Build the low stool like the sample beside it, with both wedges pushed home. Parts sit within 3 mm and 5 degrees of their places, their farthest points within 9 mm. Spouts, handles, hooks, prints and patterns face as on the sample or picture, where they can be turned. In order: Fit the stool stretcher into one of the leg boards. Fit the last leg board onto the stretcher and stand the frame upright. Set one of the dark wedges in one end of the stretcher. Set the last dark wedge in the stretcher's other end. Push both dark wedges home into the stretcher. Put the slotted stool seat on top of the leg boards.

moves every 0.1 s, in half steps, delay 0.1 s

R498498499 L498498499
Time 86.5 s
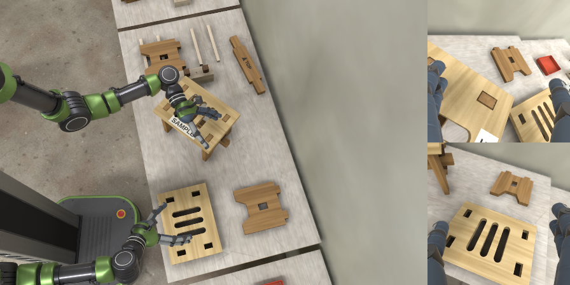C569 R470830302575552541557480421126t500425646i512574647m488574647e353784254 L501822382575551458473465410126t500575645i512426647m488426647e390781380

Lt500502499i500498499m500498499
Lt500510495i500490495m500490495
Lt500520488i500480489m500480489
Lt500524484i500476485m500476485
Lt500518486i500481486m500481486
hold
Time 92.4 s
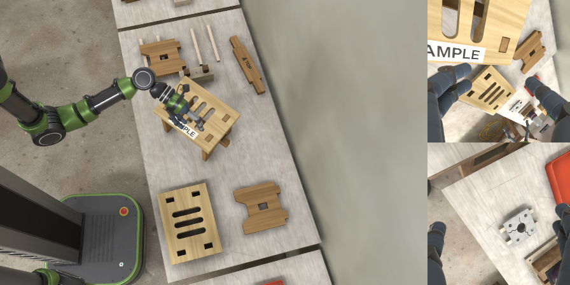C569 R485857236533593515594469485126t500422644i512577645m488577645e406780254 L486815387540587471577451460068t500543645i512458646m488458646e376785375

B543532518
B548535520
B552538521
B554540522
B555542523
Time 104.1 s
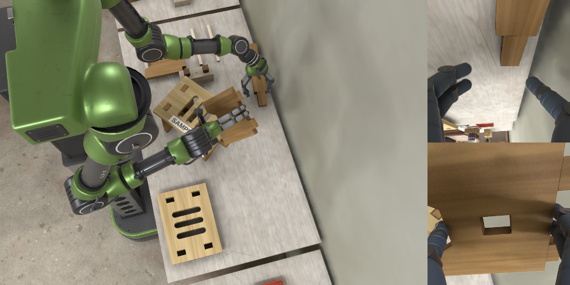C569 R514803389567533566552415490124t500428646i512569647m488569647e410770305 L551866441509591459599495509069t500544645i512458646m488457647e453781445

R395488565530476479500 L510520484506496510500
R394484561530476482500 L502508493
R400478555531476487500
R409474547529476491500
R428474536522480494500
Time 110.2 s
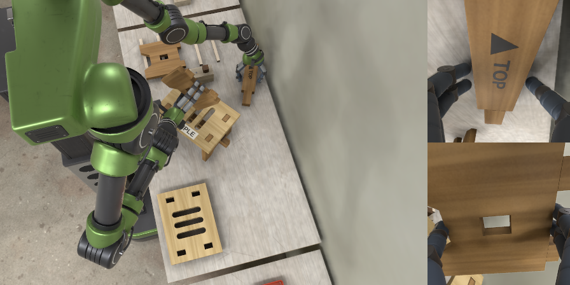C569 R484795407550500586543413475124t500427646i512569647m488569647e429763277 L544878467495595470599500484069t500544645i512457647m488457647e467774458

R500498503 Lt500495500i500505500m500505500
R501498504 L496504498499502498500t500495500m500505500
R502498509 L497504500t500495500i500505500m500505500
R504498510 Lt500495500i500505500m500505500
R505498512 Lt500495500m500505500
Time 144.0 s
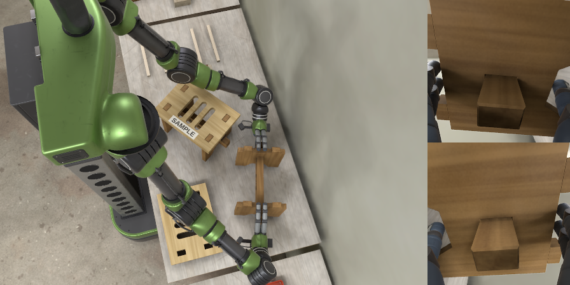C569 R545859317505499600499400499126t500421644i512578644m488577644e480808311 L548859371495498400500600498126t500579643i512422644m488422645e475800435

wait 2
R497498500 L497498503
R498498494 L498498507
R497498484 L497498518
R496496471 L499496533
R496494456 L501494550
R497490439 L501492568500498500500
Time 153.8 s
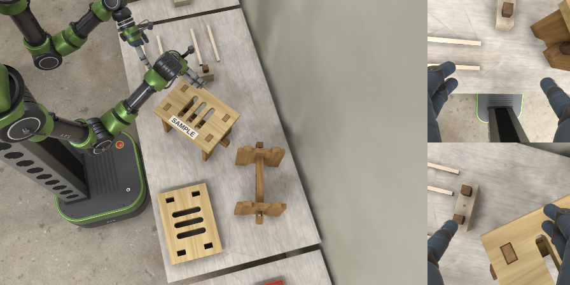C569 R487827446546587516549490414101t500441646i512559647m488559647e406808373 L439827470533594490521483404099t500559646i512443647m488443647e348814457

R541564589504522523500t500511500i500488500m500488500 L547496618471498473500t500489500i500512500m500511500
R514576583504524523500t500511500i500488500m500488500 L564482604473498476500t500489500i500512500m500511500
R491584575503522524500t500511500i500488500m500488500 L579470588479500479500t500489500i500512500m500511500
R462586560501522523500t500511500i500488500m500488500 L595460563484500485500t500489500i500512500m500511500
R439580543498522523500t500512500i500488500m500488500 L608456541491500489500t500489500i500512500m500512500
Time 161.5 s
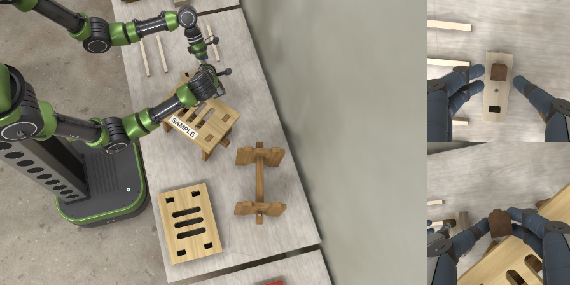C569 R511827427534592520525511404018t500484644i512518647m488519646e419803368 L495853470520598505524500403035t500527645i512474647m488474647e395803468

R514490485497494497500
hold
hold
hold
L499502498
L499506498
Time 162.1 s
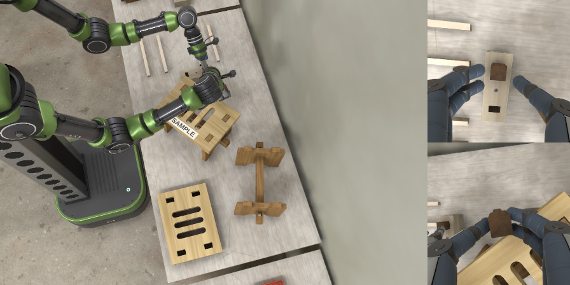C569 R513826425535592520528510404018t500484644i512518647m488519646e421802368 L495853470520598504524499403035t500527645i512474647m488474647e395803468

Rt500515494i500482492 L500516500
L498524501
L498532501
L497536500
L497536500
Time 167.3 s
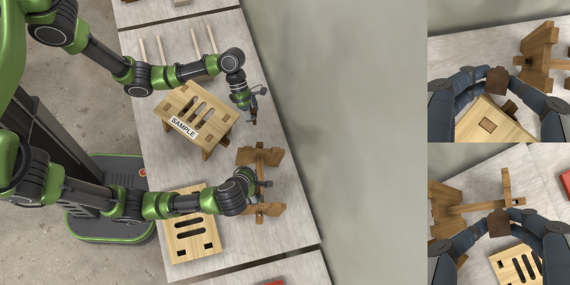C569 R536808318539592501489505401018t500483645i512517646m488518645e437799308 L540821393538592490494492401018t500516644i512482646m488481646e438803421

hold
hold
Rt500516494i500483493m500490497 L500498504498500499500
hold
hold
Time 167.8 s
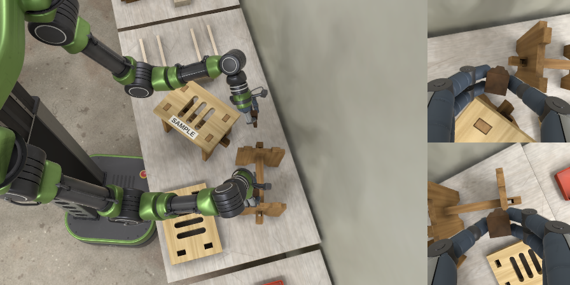C569 R536807320539592499489504401018t500483645i512517646m488518645e437799308 L539821395539591488493490401018t500516644i512482646m488481646e438803421

hold
hold
hold
Lt500486495
hold
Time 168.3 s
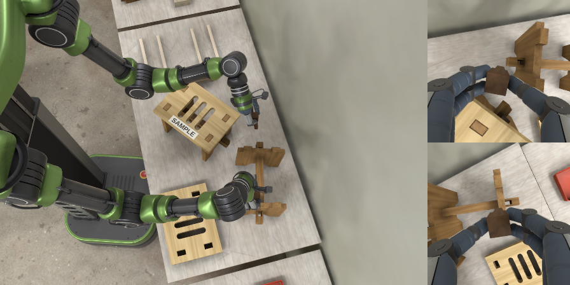C569 R536807319539592500489504401018t500483645i512517646m488518645e437799308 L539821394539591489493491401018t500516644i512482646m488481646e438803420

hold
R499500497
R497508494498500499500 L497502494
R496520486498502499500 L496506486
R497544473497502498500 L495512474
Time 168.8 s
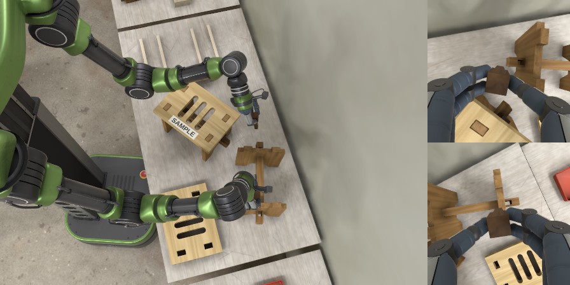C569 R536809318539592499488504401018t500483645i512517646m488518645e436799307 L540821393539591489493491401018t500517644i512483646m488481646e438803420

R498566460 L494520459
R497584450 L493528449
R494590450502500501500 L493536445
R491584464 L492538451
R489570480 L492538463
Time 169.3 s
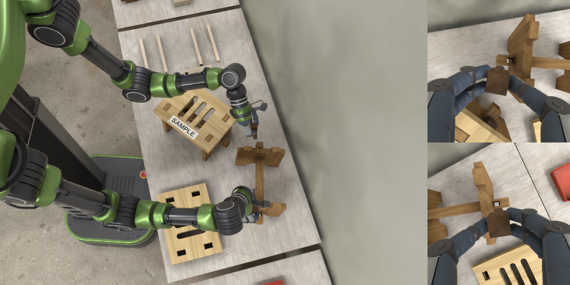C569 R536825309539592499488504401018t500483645i512517646m488518645e431803305 L539828383539592489493491401018t500517644i512483646m488481646e436804417

R490548494502498501500 L493530477
R495528501 L495520488
R495512504 L496510495
hold
hold
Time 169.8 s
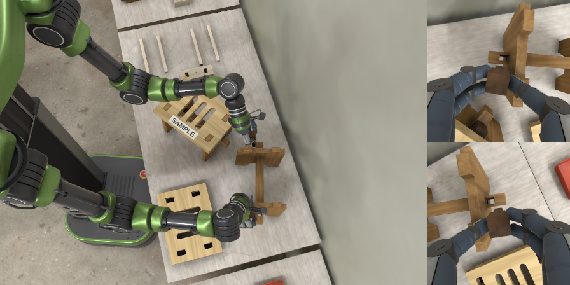C569 R534832309538592500489504401018t500483645i512517646m488518645e428804305 L538832380539591489493491401018t500517644i512483646m488481646e434805416

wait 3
R499498502 L498498503
L495500504
hold
hold
Li500518492
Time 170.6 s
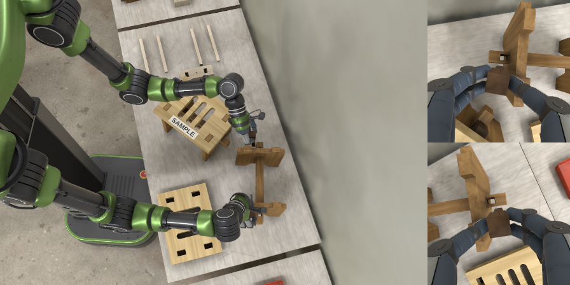C569 R535832309538592500489504401018t500483645i512517646m488518645e428804305 L538832381539591489493491401018t500517644i512483646m488481646e434805416

R497498501
hold
L500498500
R501500503 L501498498502498501500
R504500505 L505500496502496501500
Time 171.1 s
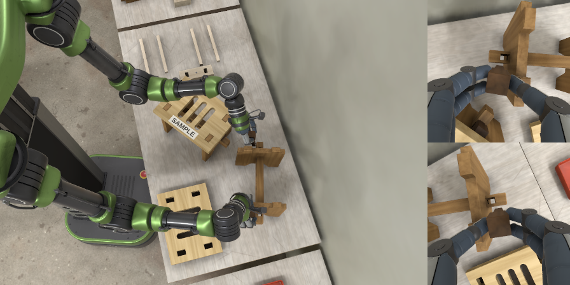C569 R535832309538592500489504401018t500483645i512517646m488518645e428804305 L538832381539591489493491401018t500517644i512483646m488481646e434805416

R512502507501500498500 L511502490503494502500
R516506509503500499500 L516504484504492500500
R522508510 L521506480507490500500
R523508511503498499500 L522508478507490500500
R520508509 L519508483506490501500
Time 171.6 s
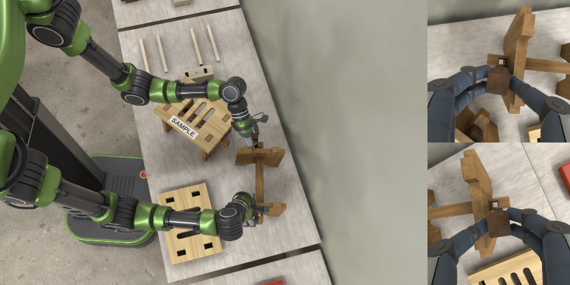C569 R538834311538592501489506401018t500483645i512517646m488518645e431802305 L541834378538592494499494400018t500517644i512483646m488481646e437803413

R514508508503498499500 L515506486504492500500
R508504507 L510504492
R502504504501500498500 L504504498
R499502502 L500504500
R497504501 L497504501
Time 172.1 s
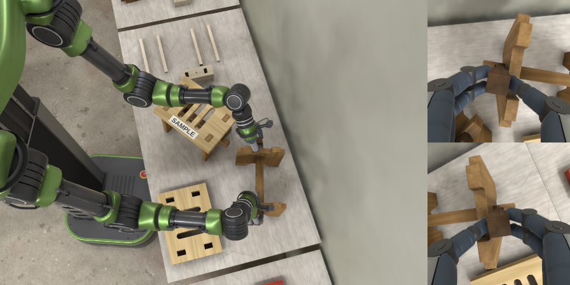C569 R541835312539592502490507401018t500483645i512517646m488518645e433801305 L544835376538592498503497400018t500517644i512483646m488481646e439802412

R497502501 L497504501
R496502500 L495502501
R495500501 L495502501
R493500500 L493500500
L493500500
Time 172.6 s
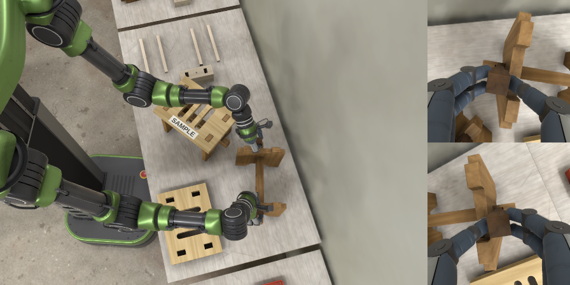C569 R541836312539592502490507401018t500483645i512517646m488518645e432802305 L544836376538592498503497400018t500517644i512483646m488481646e438802412

R495498501501500503500 L495498501501500503500
R499498502500500507500 L499498502500500507500
R504498500500500512500 L504496500500500512500
R509498501500500516500 L509498501500500516500
R512498500500500519500 L512498500500500519500
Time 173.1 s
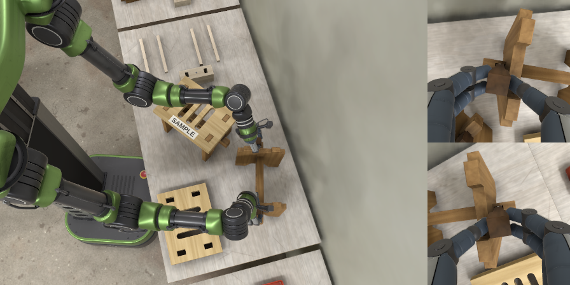C569 R541836312535594503489507401018t500483645i512517646m488518645e435800305 L544836376534594498503497400018t500517644i512483646m488481646e442800412

R512498500500500519500 L512498500502500520500
R512498500501500517500 L512498500501500517500
R509502501501500514500 L512502500501500514500
R507504500500500512500 L509504501500500512500
R504508500500500507500 L504508500
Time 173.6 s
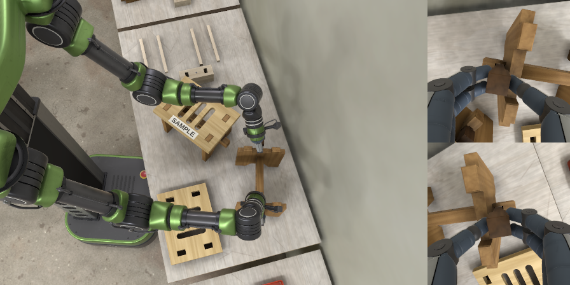C569 R543836312523597503488506401018t500483645i512517646m488518645e443794304 L547837375522598499503498400018t500517644i512483646m488481646e450795410

R503512499 L502510501
R502514501 L500514500
R500516500 L500516500
hold
hold
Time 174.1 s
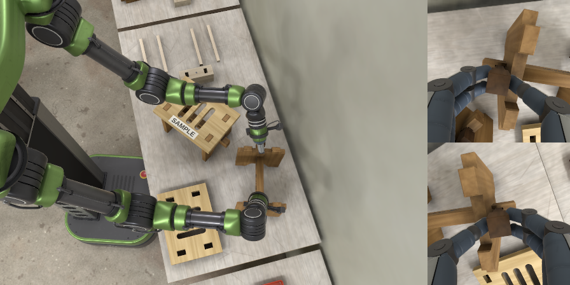C569 R544838312521598503488506401018t500483645i512517646m488518645e445793304 L547838375520598499504498400018t500517644i512483646m488481646e451794410

hold
R498502499t500512495i500487495m500493498 L499502502t500489496i500513495m500507498
R498498499t500504499i500496499m500498500 L499498502t500496499i500505499m500502500
Rt500499500i500501500m500501500 Lt500501500i500499500m500499500
Rt500498500i500502500m500502500 L498498499t500502500i500498500m500498500
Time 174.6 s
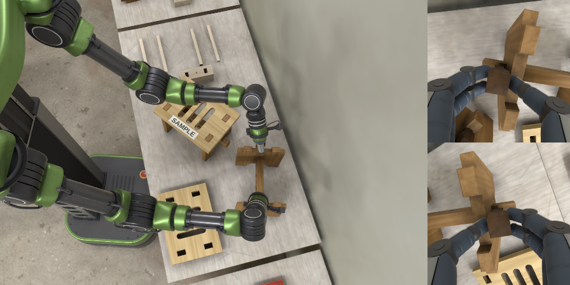C569 R544838312521598503488506401020t500482645i512518646m488519646e445793304 L547838376520598499504498400020t500518645i512482646m488480646e451794410

R497494501t500497500i500503500m500503500 L498494499500500500500t500503500i500497500m500497500
R497486501t500496500i500504500m500504500 L497486498t500504500i500497500m500496500
R496476502499500497500t500490500i500508500m500507500 L497476498499500497500t500509500i500492500m500492500
R498466503500500493500t500492500 L497466498500500493500m500495500
R498466508496498486500 L496466495501502487500t500506501
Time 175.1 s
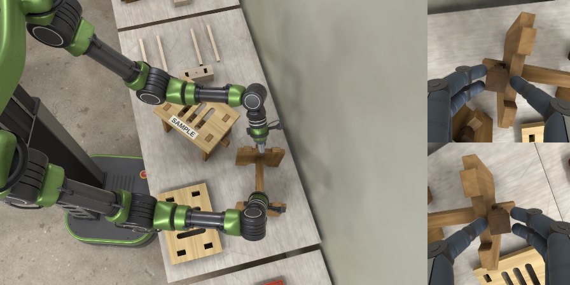C569 R544836312522597503488506401036t500473645i512525646m488526646e444793304 L548835375521598499503498400035t500526645i512474646m488473646e451794410

R498468511496498479500 L498468492501504479500
R498478515494496471500m500501501 L498478487501506470500
R499484518493496465500 L500484484501506463500
R499488521493496461500 L497488482502506462500m500499501
R501488522491496460500 L497488482501506459500
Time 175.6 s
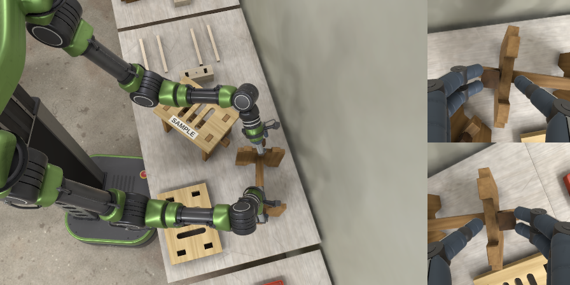C569 R545831315542591500492504400040t500471645i512527646m488528647e436800306 L548831372541591498499498400040t500529646i512472646m488472646e443799410

R500490519492496463500 L499490483502506462500
R500492516493496468500 L499492486501504466500
R500494512495496476500 L499494490501504475500
R499496509496498484500 L498496492500502484500
L499498497501502491500
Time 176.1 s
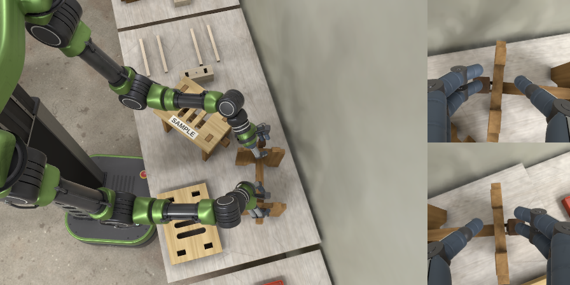C569 R546829318560580497495500400040t500471645i512527646m488528647e427805308 L548829369560580497496500400040t500529646i512472646m488472647e434804410

R498498503499500495500
hold
L497498501
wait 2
R499500502 L498500499
R500504504 L498504496
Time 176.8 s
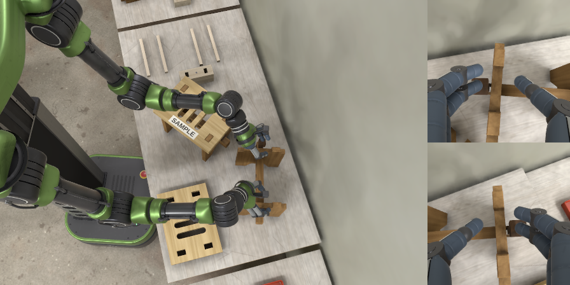C569 R546829318562578497495500400040t500471645i512527646m488528647e426805309 L549829369561579497495500400040t500529646i512472646m488472647e434804411

R500508507 L499508495498500499500
R501512510 L499514495
R500516507 L498518496
R500520504 L497522498
R497528501 L497526501
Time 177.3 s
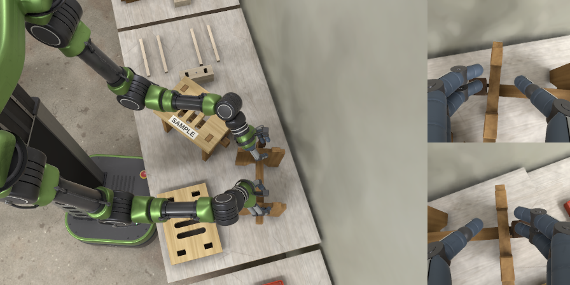C569 R546831320562578497495500400039t500471645i512527646m488528646e426805309 L549831368562579497495500400040t500529646i512472646m488472647e433805410

R497532501502500501500 L498530499
R498532499 L500530500
R498532499 L497532501
R498530499 L497530501
R497528501m500501500 L497528501m500499500
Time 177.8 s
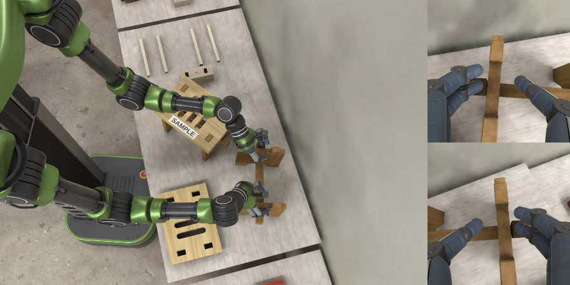C569 R546837320562578497495500400039t500471645i512527646m488527646e425805309 L549837368562579497495500400039t500529646i512472646m488473647e433805411

R497526501 L497526501
R497524501m500503501 L497524501
R497518501 L497518501
R497514501 L498512499
Rm500504501 L497508501
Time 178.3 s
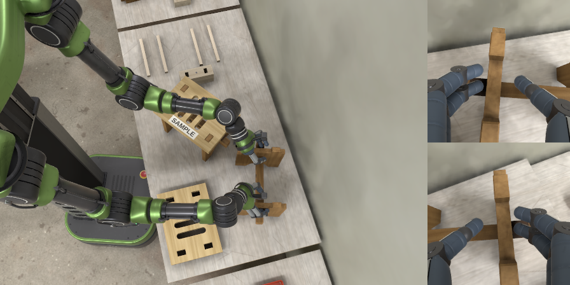C569 R546841320562578497495500400039t500471645i512527646m488526646e425806309 L549841368562579497496500400039t500529646i512472646m488473646e432805411

Lm500498501
Rm500505502 Lm500497501
hold
hold
Rm500504501
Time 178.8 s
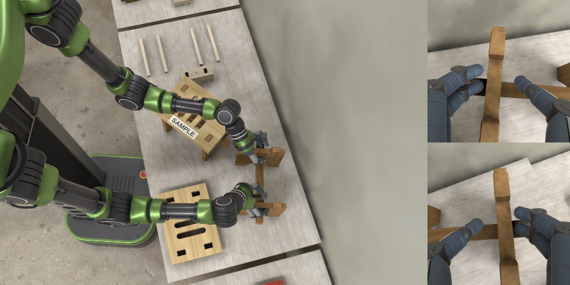C569 R546841320562578497495500400040t500471645i512527646m488528647e425806309 L549841368562579497495500400039t500529646i512472646m488473646e432805411

Lm500496501
L497504501
R498504499 L497506501
R498506499 L497508501
R498508499 Lm500496501
hold
R498508499 Lm500497501
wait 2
R498508499
R498510499
hold
R498512499
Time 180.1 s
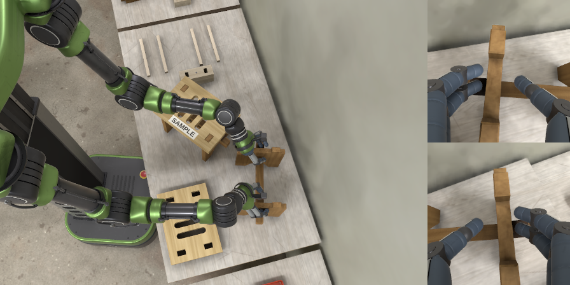C569 R546842320562578497495500400040t500471645i512527646m488528646e425806309 L549842368562579497495500400040t500529646i512472646m488472647e432805411

hold
hold
hold
R498500499t500495500i500505500m500510501 L500498500
R498490496t500487500i500514500m500520500 L499488502
R498470496t500479501i500521501m500531499 L499470502m500498501
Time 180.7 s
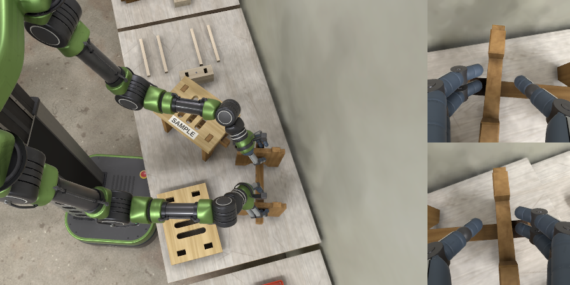C569 R546842320562579497495500400050t500466645i512532646m488535647e425806309 L549842368561579497495500400041t500529646i512472646m488470647e432805411

R496448495502500501500t500475500i500526500m500534497 L498450503m500501500
R483438490500498500500t500474500i500527500m500524499 L497432510
R465444484500496500500t500475500i500523500m500518500 L496422519m500502499
R442466473500492500500i500514500m500509501 L498414531501500498500
R419486464499490502500t500491499i500509499 L499414541500500496500
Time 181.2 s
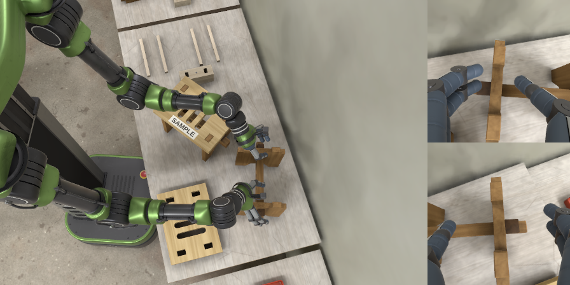C569 R542832317562579498497500400125t500429646i512569647m488573646e423807308 L549828371562579497495500400040t500529646i512472646m488472647e434805411

R397504453499486502500 L501418549
R384510448499484502500 L501426549500500496500
R378512447501484503500 L499442541
R376516446501484503500i500501500 L499460530
R380524448501484503500 L498478515
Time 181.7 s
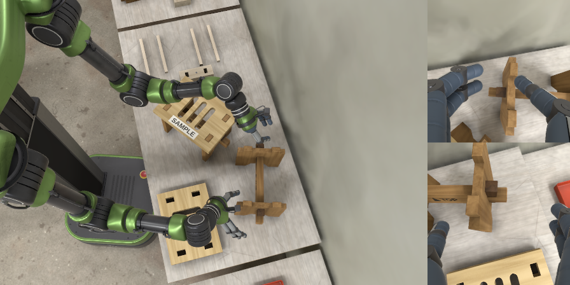C569 R518833306561579505508500400126t500426645i512573646m488573646e405812307 L549814380564577497495500400040t500529646i512472646m488472646e436804414

R383538447499486502500 L499490506
R390554451499486502500
R396568455499486502500
R406582458499488502500
R416592462498490503500
